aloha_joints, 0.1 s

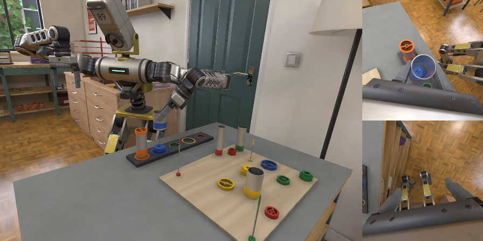R joints 117 45 -86 123 -61 98 -99, 312 -139 264, 0 0 -100, 0 -100 0, 110. L joints 111 107 -104 125 -59 75 -56, 305 313 172, 20 -62 -76, -95 -30 0, 53. Torso joints 312. Base. Camera 1043 619 427, -91 -27 -32, -30 95 4
[1.945, 1.869, -1.811, 2.180, -1.021, 1.311, -0.971, 0.48, 2.051, 0.777, -1.505, 2.142, -1.061, 1.712, -1.727, 1.00, 0.312, 0.000, 0.000, 0.000]

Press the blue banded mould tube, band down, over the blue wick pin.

[1.909, 1.874, -1.856, 2.178, -1.046, 1.255, -1.017, 0.39, 2.051, 0.777, -1.505, 2.142, -1.061, 1.712, -1.727, 1.00, 0.312, 0.000, 0.000, 0.000]
